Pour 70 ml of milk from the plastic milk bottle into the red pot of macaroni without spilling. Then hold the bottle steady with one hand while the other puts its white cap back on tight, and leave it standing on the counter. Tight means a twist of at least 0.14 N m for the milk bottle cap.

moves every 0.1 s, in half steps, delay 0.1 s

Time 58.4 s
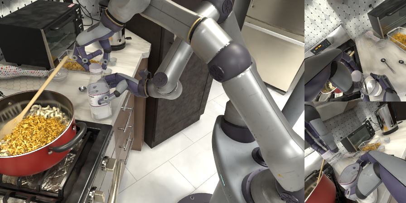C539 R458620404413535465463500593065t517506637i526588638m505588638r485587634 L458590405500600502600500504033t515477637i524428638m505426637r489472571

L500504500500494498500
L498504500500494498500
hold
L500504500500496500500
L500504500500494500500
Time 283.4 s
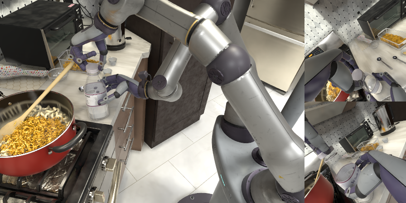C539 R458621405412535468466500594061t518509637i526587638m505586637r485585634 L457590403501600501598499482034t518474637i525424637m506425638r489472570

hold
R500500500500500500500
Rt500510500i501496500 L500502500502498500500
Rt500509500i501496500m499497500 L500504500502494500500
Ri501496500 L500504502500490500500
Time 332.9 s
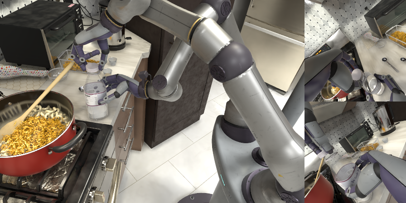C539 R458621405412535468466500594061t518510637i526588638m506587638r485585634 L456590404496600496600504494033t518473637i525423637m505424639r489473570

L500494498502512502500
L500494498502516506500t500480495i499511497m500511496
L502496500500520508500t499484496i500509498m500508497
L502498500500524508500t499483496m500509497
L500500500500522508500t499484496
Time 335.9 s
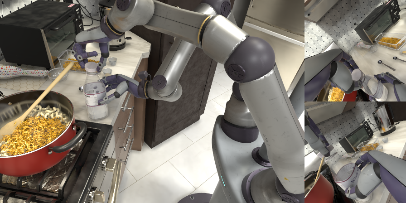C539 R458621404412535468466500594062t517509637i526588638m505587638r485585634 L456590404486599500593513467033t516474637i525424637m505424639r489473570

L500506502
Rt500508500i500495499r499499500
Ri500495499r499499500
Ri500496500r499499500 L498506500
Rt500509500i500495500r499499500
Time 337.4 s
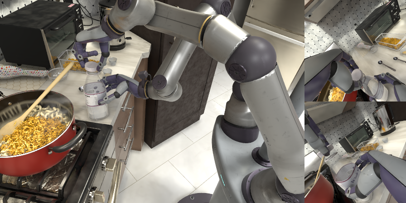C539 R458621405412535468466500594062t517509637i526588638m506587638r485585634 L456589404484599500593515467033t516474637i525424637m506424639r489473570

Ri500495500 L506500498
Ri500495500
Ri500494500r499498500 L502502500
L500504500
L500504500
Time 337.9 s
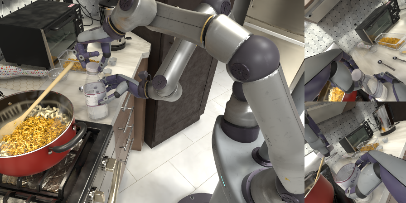C539 R458621405412535468466500594062t517509637i526587638m506587638r485584634 L457590404484599500593515467033t516474637i525424637m506424639r489473570

L500504500
hold
Ri501495499r499498500 Lt503477494
hold
hold
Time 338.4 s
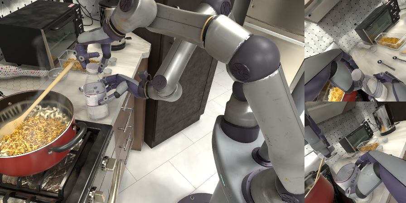C539 R458621405412535468466500594062t517509637i526587638m505587638r485584634 L457590404484599500593515467033t517474637i525424637m506425638r489473570

hold
Rt501512500i501495500r499498499 L498500500498500500500
Ri501495500m500496499r499498499 L496502500
Ri501495500r499498500 L496502500498500500500
Ri501494499r499499500 L496500498498500498500
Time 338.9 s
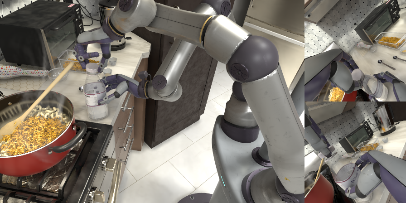C539 R458621404412535468466500594061t517509637i526588638m506587638r485584634 L456590404484599498593514467033t518474637i525424637m506425638r489473570

L494500500498500496500
L496500500498500494500
L498500500500500492500t500477494
L498500500500500494500
L498500500
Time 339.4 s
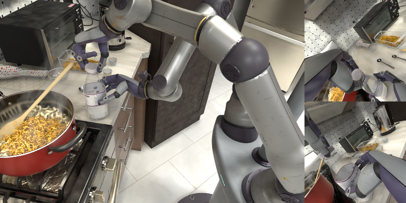C539 R458621405412535468466500594061t518509637i526587638m505586638r485584634 L456591404490599497594509466033t517474637i525424637m505425638r489473570

hold
hold
L500500500500500498500
L498502500
hold
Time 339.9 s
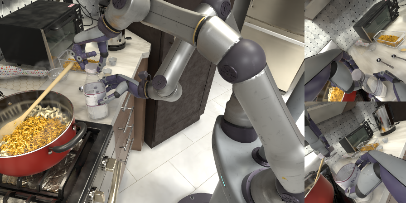C539 R458621405412535468466500594061t518509637i526587638m505586638r485584634 L456591404491600497594508466033t517474637i525424637m506425638r489473570

L500504500500500498500
hold
Rt499512499i501494500r499499500
hold
hold
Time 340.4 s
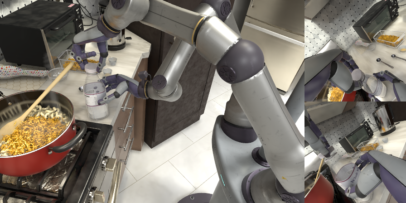C539 R458621404412535468466500594061t517509637i526587638m505587638r485584634 L456591404491600497594507466033t517474637i525424637m506425638r489473570

Rt500510499i501494499r499499500 L500504500498504500500
Rt500509500i501495500r499499500 L500504500498512498500
Rt500508500i501496500r499499500 L500504500500518498500
Rt500507500i501497500m499497499r499499500 L500504498500520500500
Rt500508500i501496500r499499500 L500504498498520500500
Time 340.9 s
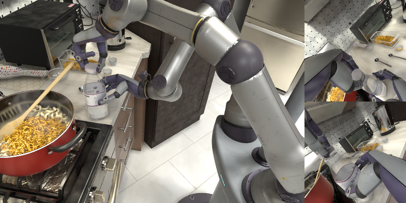C539 R458621405412535468466500594062t517509637i526588638m506586637r485584634 L456591403491600498589507456033t519474637i525424637m506425638r489473570

Rt500510500i501495500r499499500 L500504500498520498500t498477494i500511497m500511496
Rt499512499i500494499m499496499r499499500 L500506500498522498500
Rt499513499i500494499r499499500 L500506498500522498500t495477494i500511497
Rt499514499i500494499r499499500 L500506500500518498500
Rt499513500i500494500r499499500 L500504500498514498500
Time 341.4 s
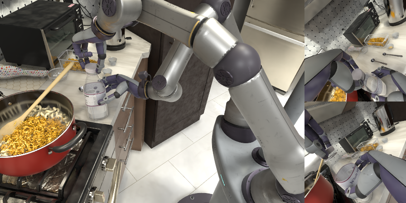C539 R458621405412535468466500594061t518509637i526587638m506586637r485584634 L456591403491600498580506441033t521474637i525424637m506426638r489473570

Rt499512500i501494500r499499500 L502506500498510498500
R500500500500500500500t499511500i501495500r499499500 L500500500500500500500t493477494i500512497
Rt499511499i501495500r499499500
Ri501495500r499499500
Ri501495499r499499500 Lt492477493i500512497
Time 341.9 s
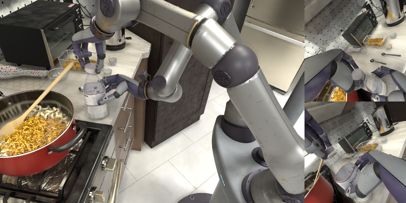C539 R458621405411535469467500594061t518509637i526587638m505586637r485584634 L456591403491600498580506440033t520474637i525424637m505426638r489473570

hold
hold
Rt499510499i501495500m500498500r499499500 L500502500500500500500
L500506500500496500500
Ri501495500r499499500 L500508500500492500500
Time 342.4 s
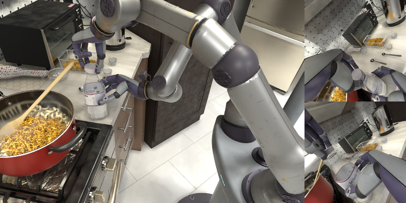C539 R458621405411535469467500594061t518509637i526587638m505586637r485584634 L455591403491600498581506442033t519474637i525424637m506425638r489473570

Rt498509500i501496500r499499500 L500510500500492498500
Rt499508500i501497500r499499500 L500510500500492498500
Rt499506500i501498500m500498500 L500510500500492498500
Rt499508500i501496500 L500510502500492498500
Rt499511500i500495500r499499500 L500508502498492498500
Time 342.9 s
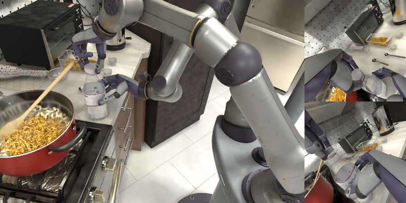C539 R458621405411535469467500594062t517508637i526588638m505586637r485584634 L455591403491600498586507450033t516474637i525424637m505425638r489473570

Rt499512500i500494500m500497500r499499500 L500510500498492498500
Rt499513499i500493499r499499500 L500510500500492498500
Ri500493499m499496499r499498500 L500510500500492498500
Ri500494499r499498500 L500510500500490498500
Rt499511500i500494500r499498500 L500510498500490498500
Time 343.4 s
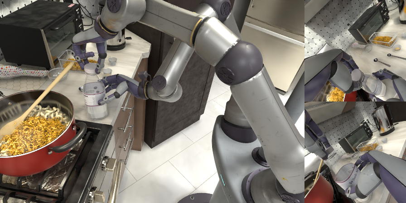C539 R458621405412535469467500594061t517509637i526587638m506586637r485584634 L456591404492600498590507458033t513474637i525425637m505424638r489473570

Rt499510500i501496500m500498500r499498500 L500510500498492498500t500477494i500510498
Rt500508500i501497500r499499500 L498510500498494498500
Ri501496500
Ri501496500 L500510498t502477494i500510497
Rt499509500i501495500r499498499
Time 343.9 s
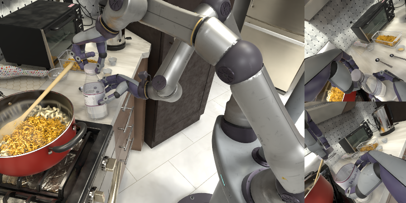C539 R458621405412535469467500594062t517509637i526588638m506586638r485584634 L455591404491600497592507462033t513474637i525425637m505424638r489473570

Ri500495500r499498499
Rt500510499i500495499r499498500 Lt503477494i500510498
Ri500495499m499497499r499499500
Rt500511499i500494499r499499500
Rt500509500i500495500r499499500
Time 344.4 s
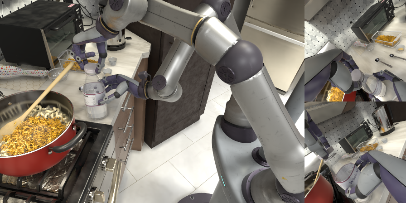C539 R458621405412535469467500594062t517509637i526588638m505587637r485584634 L456591404491600497592507462033t513474637i525425637m506424638r489473570

Rt500508500i501496500r499499500 L500510498500494498500t504477494i500510497
Rt500506500i501497500m499498500r499499500 L500510498500488496500
Ri501497500 L500508500500482496500
Rt500507500i501496500 L498508500500480496500
Rt500508500i500495499m499497499 L498510500500482496500
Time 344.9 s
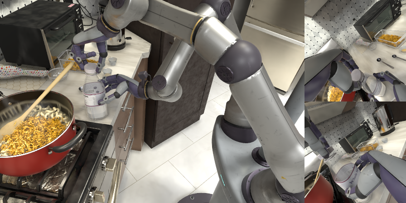C539 R458621405412535469466500594062t517509637i526588638m506587638r485584634 L455591404493600497596506473033t513474637i525425637m506424638r489473570

Ri500495499 L500510500498482496500t506476494i500510498
Ri500495499m499496499r500498500 L500508500498480496500
Ri500495500 L500508500500480496500
Ri500496500 L500510502500484496500
Ri500496500r500499500 Lt509476494m500513496
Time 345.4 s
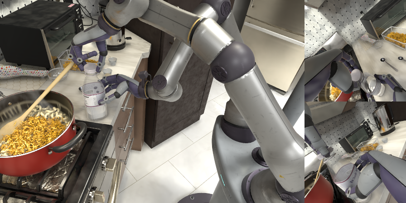C539 R459621405412535468466500594062t516509637i526588638m506587638r485582634 L455591404495600496599505488033t511474637i525425637m505424638r489473570

Rm499496499
hold
Lt511476494
L502508500500504498500
L502508500500512500500
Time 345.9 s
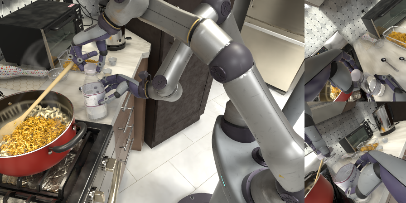C539 R459621405412535468466500594062t516509637i526588638m506587638r485582634 L455591404495600496599505486033t513474637i525425637m506424638r489473570

L502506500498516500500
Rt502507500m499496499 L502506502498518500500
L502506502500520500500
L502504500500520500500
L502504500500514500500
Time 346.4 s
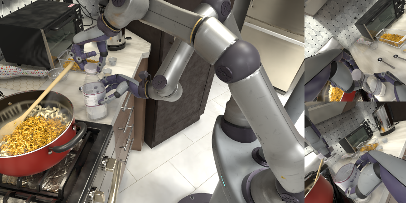C539 R459621405412535468466500594062t517509637i526588638m506587638r485582634 L455591404492600496595506468033t519474637i525425637m505425638r489473570

hold
Lt502476493m499511496
hold
hold
L500504500500502500500
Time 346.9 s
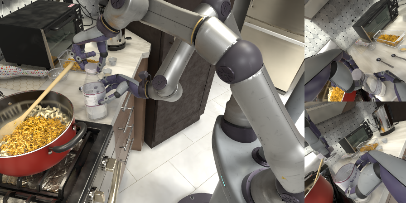C539 R459621405412535468466500594062t517509637i526588638m505587638r485582634 L456591403492600497594507466033t519474637i525424637m505425638r489473570

L498504500500504500500
L496504498500506500500t501476493
hold
L498502500500502500500
L498502502
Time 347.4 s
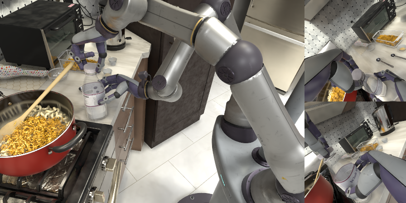C539 R458621405412535469466500594062t517509637i526588638m505587638r485582634 L455591403491600497592507463033t519474637i525424637m505425638r489473570

Lt500477494
Rt502508500m499496499 L498502500
hold
Lt499476493
hold
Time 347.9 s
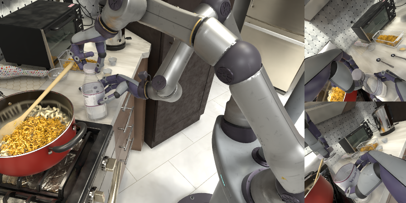C539 R458621405412535469467500594062t518509637i526588638m505587637r485582634 L455591403491600497592507463033t519474637i525424637m506425638r489473570

hold
L500502500500502500500
L498502500500504500500
L498502500500506500500
Rt500508500i500495500m499496500 Lt498477493i500511497
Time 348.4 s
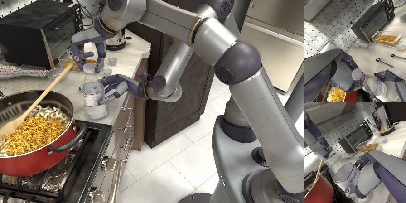C539 R458621405412535469467500594062t518509637i526588638m506587637r485582634 L454591403491600497591507460033t519474637i525424637m506425638r489473570

L500502498498504498500
L500502498498506498500
L498500500500506500500
L500500500500504500500
Rt499507500i501496499m499497499 L500502500
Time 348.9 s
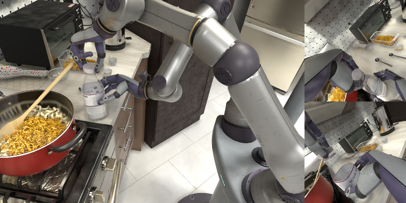C539 R458621405412535469467500594062t518509637i526588638m506587638r485582634 L454591403491600497590507457033t519474637i525424637m506425638r489473570

Ri501496499m499497499 L500502500500502500500
Ri501497500 L500502500500500500500
Rt498509500i501496500 L500500500500498500500t497477494i500511497
Rt498510500i500495500 L500500500500496500500
Rt499511500i500494500 L500502500500496500500
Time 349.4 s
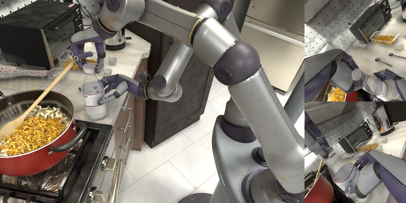C539 R458621405412535469467500594062t518509637i526588638m506587638r485582634 L454591403491600497591507459033t518474637i525424637m506425638r489473570

Ri500494499m499496499r500499500 L500502500500496500500
Rt499511499i500494499 L500500500500496500500
Ri500494499 L500500500500496500500
Ri501495500 L500500500500496500500
Rt499510500i501495500
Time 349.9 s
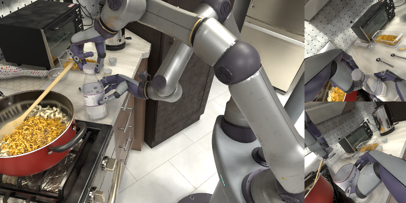C539 R458621405412535469467500594061t517509637i526587638m505586637r486581634 L454591403491600496593507463033t517474637i525424637m506425638r489473570

Rt499508500i501497500m499497500 L498500502500496500500
Rt499506500i501498500m499498500 L498500502500496500500
Ri501497500 L500502500500496500500
Ri501496500 L500502498500496500500
Rt499507500i500496500 L500500500500496500500
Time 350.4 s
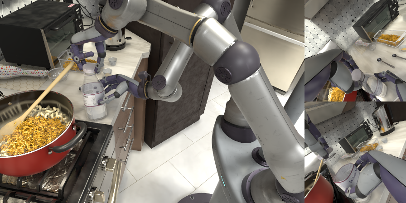C539 R458621405412535469467500594062t517509637i526588638m506587638r486581634 L454591403491600496594507466033t516474637i525425637m506425638r489473570

Rt499509500i500495500m499497500 L500500500500496500500
Ri500495499m499496499 L500500500500496500500
Ri500495499
Ri500496499
Ri500495500 L500500500500502500500
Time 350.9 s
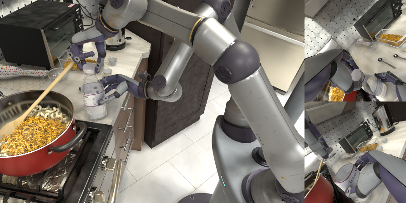C539 R458621405412535469466500594061t517509637i526587638m505586638r486581634 L454591403491600496595507469033t515474637i525425637m506425638r489473570

Rt499510500i500495500 L500500500500504500500
Ri500495500 L500500500500504500500
Ri500495499 L500502500500504500500
L500500500500504500500
L500500500500506500500t502476493i500510497
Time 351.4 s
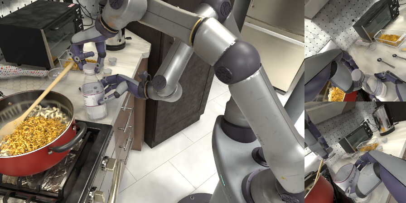C539 R458621405412535469466500594061t517509637i526587638m506586638r486581634 L454591403491600496594507466033t515474637i525425637m506425638r489473570

Rt499511499i500495500 L498502500500506500500
Ri500495500 L498500500500504500500
Ri500494500 L500500500500504500500
Rt498509500i500494500
Rt498506500i501497500m499497500
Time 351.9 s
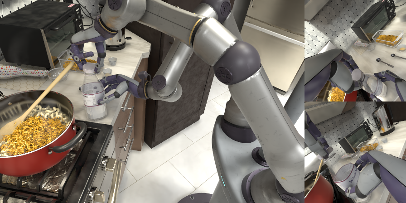C539 R458621405412535469467500594061t517510637i526587638m506586637r486581634 L454591403491600497592507462033t517474637i525424637m505425638r489473570

Rt498505500i501498500m499498500
Ri501497500r500501500
Rt498506500i500496500
Rt499508499i500495499m499497499
Rt499510499i500494499m499496499r500499500
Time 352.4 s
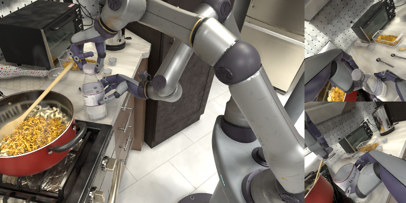C539 R458621405412535469467500594062t517509637i526588638m506587638r485582634 L454591403491600497592507462033t517474637i525424637m505425638r489473570

Ri500494499
Rt498509500i500495500 L500500500500502500500
Rt498507500i501497500m499497500
Rt498505500i501498500
Ri500497500m500498500r500501500 L500502500t499477494i500511498
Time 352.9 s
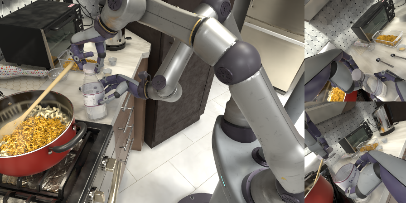C539 R458621405412535469467500594062t517509637i526588638m506587638r486581634 L454591403491600497592507462033t517474637i525424637m506425638r489473570

Ri500497500 L498504500500498500500
Rt499507500i500496500 L498508500500494498500
Rt499508500i500495500m500497499r500499500 L500508500500494498500
L500508502500496498500
Ri500495499
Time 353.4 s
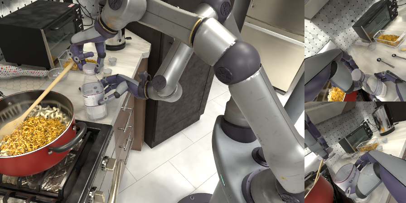C539 R458621405412535469467500594062t517509637i526588638m505587638r485581634 L454591403492600497594507465033t516474637i525425637m505425638r489473570

Ri500495499 L500508500500498498500
L500508500500502498500
Rt499509500i500495500 L500508500498508498500
Rt499510500i500495500m500496500 L500508500498510498500
Ri500495500 L500508500500508498500
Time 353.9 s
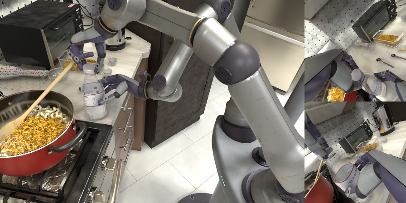C539 R458621405412535469467500594062t517509637i526587638m506587638r486581634 L454591403492600497592506462033t516474637i525425637m505425638r489473570

Ri500495499
L500508500500498498500
Rt499508500i500496500 L500508502500494498500
Ri500496500m499497499 L500508502498494498500
Ri500496500 L500508500498496498500
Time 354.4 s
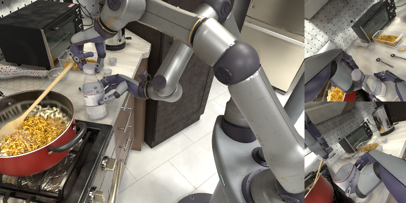C539 R458621405412535469467500594061t517509637i526587638m506586638r486581634 L454591403492600497593506464033t516474637i525425637m506425638r489473570

Ri500496500
hold
Rt499510499i500495499
Ri500495499
Ri500495499
